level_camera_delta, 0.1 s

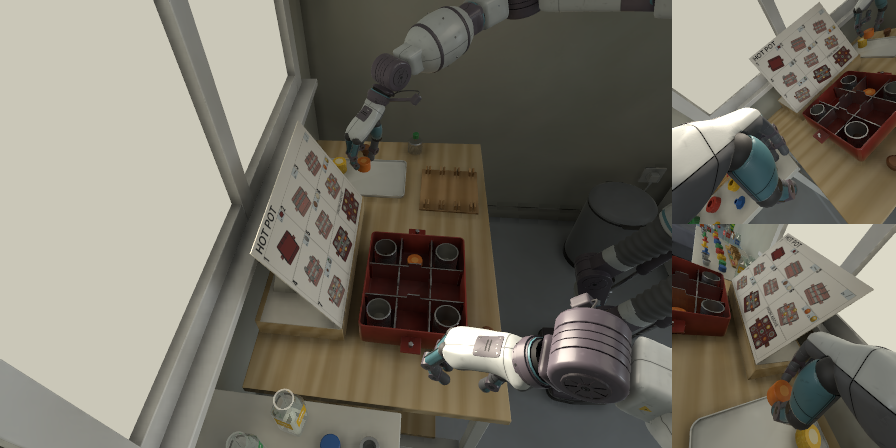R 11 798 961, -4 100 -2, -79 -4 -62, 20, tips 21 30 153, 23 85 154, 9 55 84. L 157 714 283, 0 100 0, 91 0 -42, 44, tips 21 -26 153, 30 -90 155, 6 -90 154. Base. Camera 928, -6 74 67, 100 9 0

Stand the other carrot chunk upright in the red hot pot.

R521500453500500499485t501505499i501495499m500500500 L500501499500500500499t500500500i500500500m500500500 B500500500
